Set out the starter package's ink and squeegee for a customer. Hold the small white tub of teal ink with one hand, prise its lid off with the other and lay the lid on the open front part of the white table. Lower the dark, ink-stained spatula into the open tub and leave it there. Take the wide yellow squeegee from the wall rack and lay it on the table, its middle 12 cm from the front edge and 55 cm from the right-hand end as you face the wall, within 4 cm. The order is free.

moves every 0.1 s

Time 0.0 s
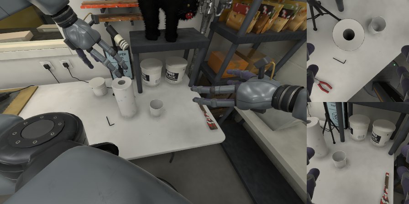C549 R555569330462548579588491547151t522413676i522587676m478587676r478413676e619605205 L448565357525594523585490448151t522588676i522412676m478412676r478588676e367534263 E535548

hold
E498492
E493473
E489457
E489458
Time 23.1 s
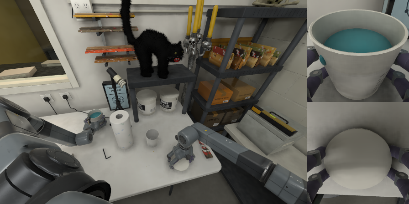C539 R540688335500600502595500530105t523437676i522562676m478562676r478438676e607595255 L377681418484534593599500517096t522557675i522441676m478443676r478557676e378564310 E532538

Ri503434482m503434482r503566483
Ri503433482m503434482r503566483
Ri503433482m503434482r503566483 L500497499
Ri503433482m503434482r503566483
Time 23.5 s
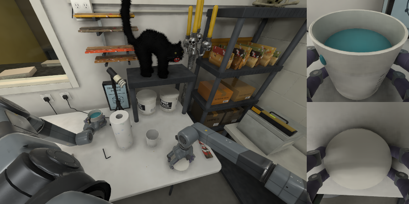C539 R540688335500600501595500531105t523437676i522562676m478562676r478438676e607595255 L377681418484534593599500517096t522557675i522441676m478443676r478557676e378564310 E532538

Ri503434482m503434482r503566483
Ri503433482m503434482r503566483
Rt499540495i503442487m503442487r503557488 L501499499t500462494i499556486m499557484r499445486
Rt499517500i501474499m501475499r501525499 Lt500484499i500525498m500526498r500475498
Rt500499500i500500501m500500501r500500501 Lt500501500i500500501m500500501r500500501
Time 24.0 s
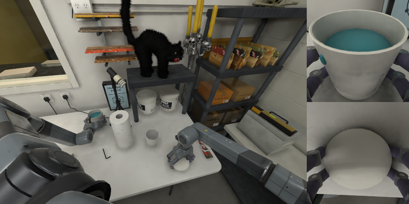C539 R540688335500600502595500531107t523436676i522563676m478562676r478437676e606595255 L377682418484534593599500517098t522557675i522440676m478442676r478557676e378564310 E532538

Rt500498500i500502500m500502500r500498500 Lt500502500i500498500m500498500r500502500
Rt500497500i500502500m500502500r500498500 Lt500503500i500498500m500498500r500503500
Rt500497500i500503500m500503500r500497500 Lt500503500i500497500m500497500r500503500
Rt500490500i500510500m500510500r500490500 Lt500510500i500490500m500490500r500509500
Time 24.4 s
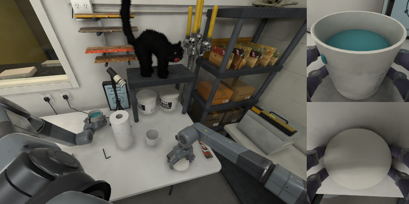C539 R540688335500600502595500530115t523432676i522566676m478566676r478433676e606595255 L377681418484533593599500517106t522562675i522437676m478439676r478561676e378564310 E532538

Rt499491500i500512500m500511500r500487500 Lt500515500i500484499m500486500r500515500
Rt499495500i500507500m500506500 Lt500511501i500489500r500512500
Rt499500500i500500499r500500499 Li500496500
Li500501500
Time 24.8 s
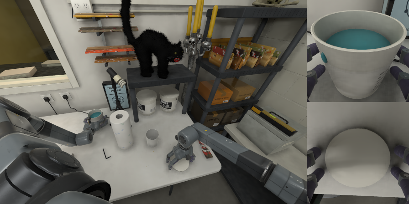C539 R540688335500600502595500530129t522425676i522574676m478574676r478424676e606595255 L377681418484533593599500517131t522575676i522424676m478426676r478574676e378564310 E532538

Rt500501500
Rr500501500
hold
hold
R500489500500500501500t500506500i500492500m500495499r500508500 L501499494
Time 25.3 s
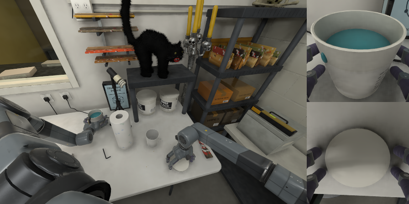C539 R540688335500600502595500531127t522426676i522573676m478574676r478426676e606595255 L377681418484533593599500517130t522575676i522426676m478426676r478574676e378564310 E532538

R502478501t500512500i500487500m500490499r500513500 L502499488
R506470507502500501500i500487500m500489499r500513500 L503497483
R512468514505500502500t500507500i500487500m500488500r500513500 L503495481
R521476523509500503500t500504500i500487500m500487500r500513500 L503493481
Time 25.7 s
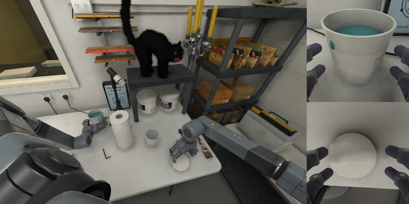C539 R544675340497600508595500531099t522438676i522557676m478560676r478443676e611590254 L379680410484534593599500517130t522575676i522425676m478426676r478575676e377561309 E532538

R527488531511500504500t500504500i500487500m500487500r500513500 L503492481
R530496535512500505500t500507500i500487500m500487500r500512500 L504489481
R532499536513500505500t500509500i500488500m500488500r500512500 L504488481
R532498536514501505500t500510500i500488500m500488500r500512500 L503485482
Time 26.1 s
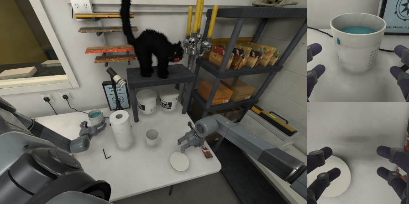C539 R557673356490596526595502531075t522447676i522541676m478545676r478458676e615590249 L380675402484534593598500517130t522575676i522425676m478426676r478575676e376554307 E532538

R532497536514502505500t500509500i500488500m500488500r500512500 L502483484500500500500
R533495535514502504500t500512500i500488500m500488500r500512500 L502481486
R533493535514503504500t500512500i500490500m500488500r500510500 L503479486
R533492534515504504500t500512500i500496500m500495500r500505500 L503478487
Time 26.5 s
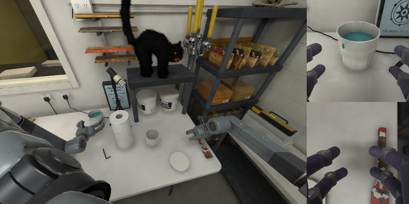C539 R572670373485588545596502527048t522461676i522528676m478531676r478471676e617591245 L381666395484534593598500517130t522575676i522425676m478426676r478575676e375545304 E532538

R531491533515504503500t500512500i500497500m500496500r500504500 L502479488
R526492527513504502500t500503499i500495499m500495499r500505499 L502482489
R520494521510504501500t500515495i500475492m500475492r500525492 L501487491
R511496512t500503500i500499500m500499500r500501500 L500494496
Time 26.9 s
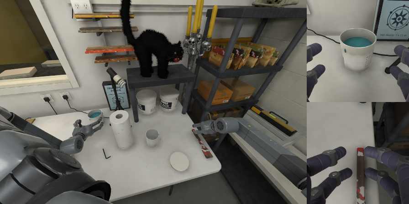C539 R582666384486579559598501522021t522475673i522515672m478517672r478485672e616594244 L382659391484534593598500517130t522575676i522425676m478426676r478575676e375536301 E532538

Rt500516496i500482493m500482494r500518493 L500498499
R499500500501500500500t500497503i500513504m500511504r500487504
L500500500
R500502501
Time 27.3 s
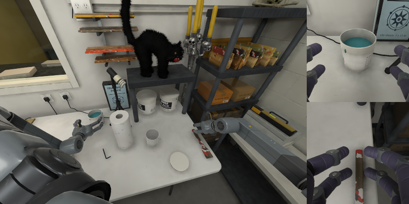C539 R582666384486579560598500522029t522474676i522523675m478524675r478477675e617594244 L382659391484534593598500517130t522575676i522425676m478426676r478575676e375536301 E532538

R499509506
R497518512
R496526517
R495530520
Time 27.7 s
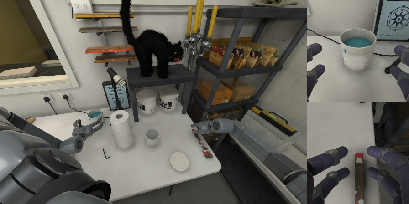C539 R581675390486579560597501522033t522473676i522526676m478526676r478474676e611597249 L382659391484534593598500517130t522575676i522425676m478426676r478575676e375536301 E532538

R496528517501501499500
R498523512
R499516507
R499510504
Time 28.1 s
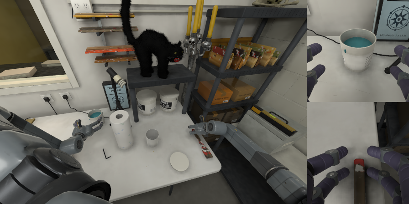C539 R580684395487579560598500522034t522473676i522526676m478526676r478474676e602601255 L382659391484534593598500517130t522575676i522425676m478426676r478575676e375536301 E532538

hold
R500501500
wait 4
R500500501
hold
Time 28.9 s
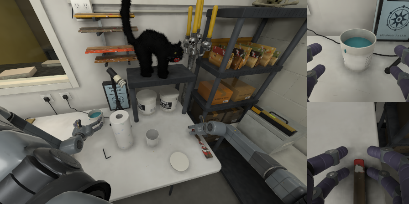C539 R580685396487578561598500522034t522473676i522526676m478526676r478474676e601601255 L382659391484534593598500517130t522575676i522425676m478426676r478575676e375536301 E532538

hold
hold
Rt500506500i500495500m500495500r500505500
hold
Rt500506500i500495500m500495500r500505500
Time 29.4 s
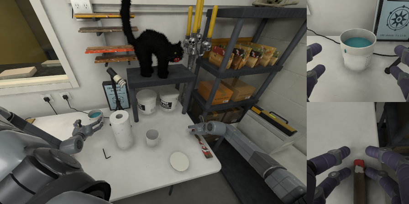C539 R580685396487578561598500522024t522479676i522522676m478522676r478477676e601601256 L382659391484534593598500517130t522575676i522425676m478426676r478575676e375536301 E532538

Rt500506500i500495500m500495500r500505500
Rt500506500i500495500m500495500r500505500
Rt500506500i500495500m500495500r500505500
Rt500506500i500495500m500499500r500501500
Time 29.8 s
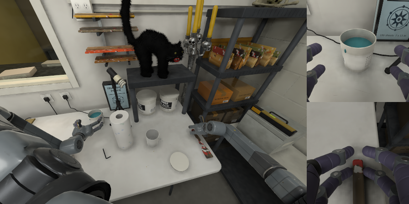C539 R580685396487578561598500522012t522486676i522517676m478519676r478481676e601601256 L382659391484534593598500517130t522575676i522425676m478426676r478575676e375536301 E532538

Rt500506500i500495500m500500499r500500499
R500501500t500506500i500495500
Rt500506500i500495500
Ri500495500
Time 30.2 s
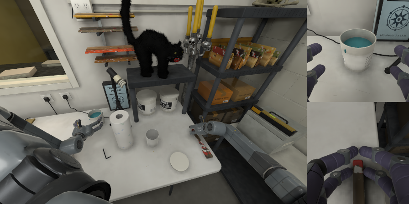C539 R580685396487578561598500521000t522493676i522511676m478520676r478480676e601601256 L382659391484534593598500517130t522575676i522425676m478426676r478575676e375536301 E532538

Ri500495500m500501500r500499500
Rt500502499i500498499m500499500r500501500
Rt500504498i500495498m500496499r500504499
hold
Rt500504498i500495498m500495499r500504499
Rm500496499
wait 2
R501491500 Lt500491500i500508500m500508500r500492500
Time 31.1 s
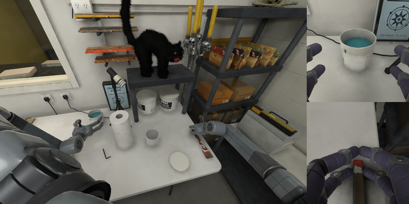C539 R580685396487578561598500522000t522495676i522510676m478519676r478481675e601601256 L382659391484534593598500517130t522575676i522425676m478426676r478575676e375536301 E532538

R501480500i500496498 Lt500488500i500512500m500512500r500489500
R501468499t500503499 Lt500489500i500512500m500512500r500489500
R500460498501499501500 Li500512500m500512500r500489500
R501454497502499501500 Lt500497500i500512500m500512500r500489500
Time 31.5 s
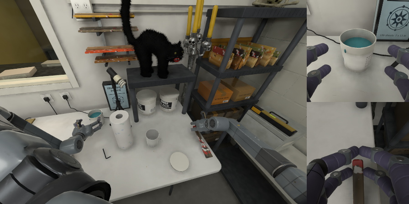C539 R580672396486578561598500522000t522495676i522510676m478519676r478481675e607596253 L382659391484534593598500517104t522562676i522439676m478439676r478562676e375536301 E532538

R501450496503500501500 Lt500496500i500512500m500512500r500488500
R501448495504500501500i500496498 Lt500493500i500512500m500512500r500488500
R501447494504499501500t500502498 Lt500491500i500512500m500512500r500488500
R500446493504499502500 Lt500491500i500512500m500512500r500488500
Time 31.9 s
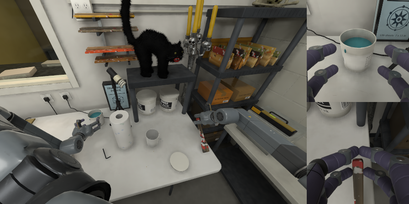C539 R580649393485574566598499522000t522495676i522510676m478519676r478481675e616589248 L382659391484534593598500517082t522555676i522454676m478454676r478548676e375536301 E532538

R497447492504499502500 Lt500491500i500512500m500511500r500488500
R489450488504498501500i500497499 Lt500489500i500505500m500505500r500495500
R480454484504496501500 Lt500488500i500505500m500504500r500495500
R471463479503494501500 Lt500492500i500501500m500501500r500499500
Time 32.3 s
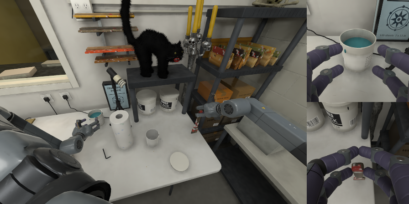C539 R575627388482569570597500525000t522494675i522510676m478519676r478481675e623582242 L382659391484534593598500517060t522542676i522463676m478463676r478538676e375536301 E532538

R464471476502492501500 Lt500491498i500517496m500518496r500482496
R459479475502491501500 Lt500496500i500501500m500502500r500498500
R457486474501491501500 L501499499t500487497i500515496m500515496r500485496
R455489473501491501500 L505496491501503500500t500500501i500493502m500493502r500506502
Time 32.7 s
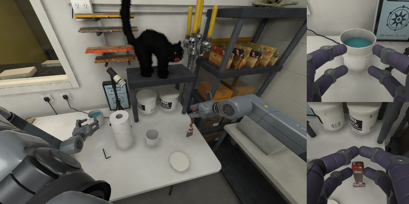C539 R558617377473567569593500537000t522494675i522510676m478519676r478481675e626581238 L382659391484534593598500517042t522532675i522472675m478472675r478529675e375536301 E532538

R455489473501491501500 L509493482503505501500m500493501r500506501
R455490473501491501500 L514490473505507501500
R455490473501491501500 L517488468506509501500t500502500
R454490474500491501500 L517487466506511501500e499495495
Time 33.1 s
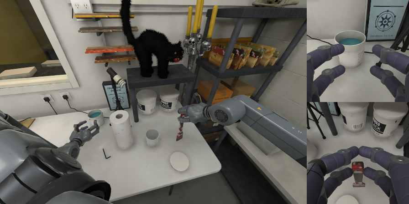C539 R537612365463565567587500549000t522494675i522510676m478519676r478481675e626581237 L388655380493528596600500507049t522535676i522466676m478466676r478534676e375533300 E532538

R453491476500492501500 L517487466506511501500e500497497
R452492477501492501500 L517487466507511501500e501498500
R452493477501493501500 L517487466506511500500
R452493478500493500500 L517487467506511500500
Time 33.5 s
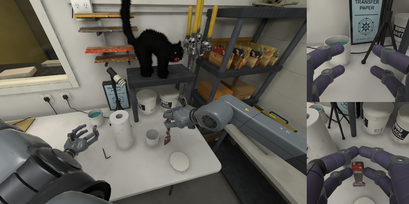C539 R516608354455564563581500559000t522494675i522510676m478519676r478481675e623581242 L396648365509519598600501491050t522535676i522466676m478465676r478535676e376531299 E532538

R451493479500494500500t500502499 L517487466506512500500
R450494480500494501500 L517487465505512499500
R450495481500494501500 L516486466505512499500
R450496483500495500500 L516486466504513499500
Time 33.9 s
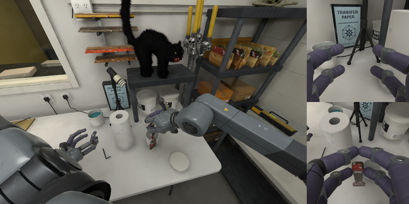C539 R493606345449563558575500566000t522494675i522510676m478519676r478481675e616581252 L404642349526512596596502474050t522535676i522466676m478465676r478535676e376530300 E532538

R449496483500496500500 L516487466504513498500
R449497484500497501500 L515487466504513498500
R448498485501497501500 L515487466504513498500
R448499486501497500500 L515486466503514498500
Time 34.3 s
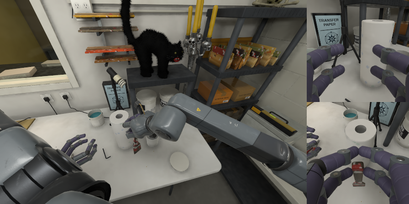C539 R470604338446563556572500570000t522494675i522510676m478519676r478481675e604581265 L412636334544506590590502456050t522535676i522466676m478465676r478535676e377529301 E532538

R448499487500497500500 L515486466503514498500
R448499488500498500500 L514486466502514498500
R449500488500498500500 L514487467502514497500
R457500489e464502516 L512488472502513498500
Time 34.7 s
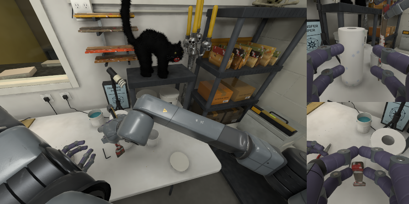C539 R446605333444563553569500572000t522494675i522510676m478519676r478481675e586581276 L419629318561502579579500439050t522535676i522466676m478465676r478535676e378528302 E532538

R468499492500499500500 L510491478501510498500
R483499496 L506495488501506499500
R496500498
hold
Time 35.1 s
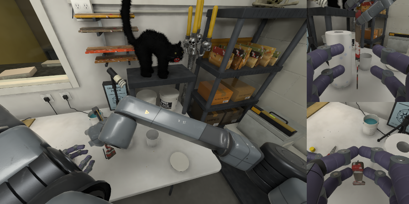C539 R437605330444563553569500573000t522494675i522510676m478519676r478481675e578581279 L422627312569500573573500431050t522535676i522466676m478465676r478535676e379528302 E532538

hold
hold
hold
hold
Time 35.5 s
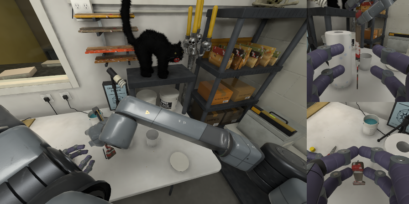C539 R438605330443563553568500573000t522494675i522510676m478519676r478481675e578581279 L422627312569500573573500431050t522535676i522466676m478465676r478535676e378528302 E532538

hold
hold
hold
L507500507e500496496
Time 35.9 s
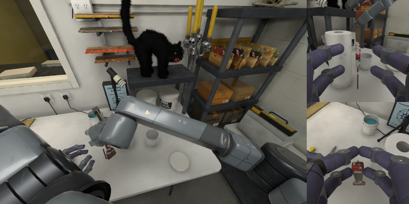C539 R438605330443563553568500573000t522494675i522510676m478519676r478481675e578581279 L422627313569500573573500431050t522535676i522466676m478465676r478535676e378528302 E532538

L515500515
L520499521
L523499523
L522500523
